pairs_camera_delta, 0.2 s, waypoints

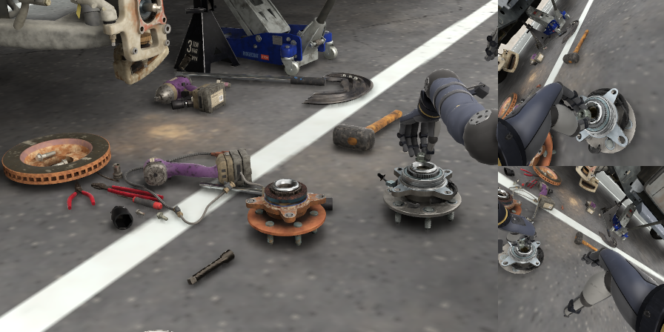R 605 -244 1657, 5 91 41, -68 -27 68, 96, tips 15 -12 123, 21 106 124, 4 106 125, -13 107 122, -28 104 102. L 409 -31 1682, 5 91 40, 19 39 -90, 16, tips 16 -30 124, 21 -60 125, 4 -62 125, -12 -56 122, -27 -58 109. Camera 853, -5 -91 -41

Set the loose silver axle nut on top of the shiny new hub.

R: position x=+0 y=+0 z=+0 | L: position x=+5 y=+13 z=+18 rotation rx=+0.4 ry=+0.1 rz=+0.1 grip=-15 thumb thumb_x=+0 thumb_y=-8 thumb_z=-2 index index_x=+0 index_y=+4 index_z=-1 middle middle_x=+0 middle_y=+5 middle_z=-2 ring ring_x=+0 ring_y=+0 ring_z=+0 little little_x=+0 little_y=+0 little_z=+0
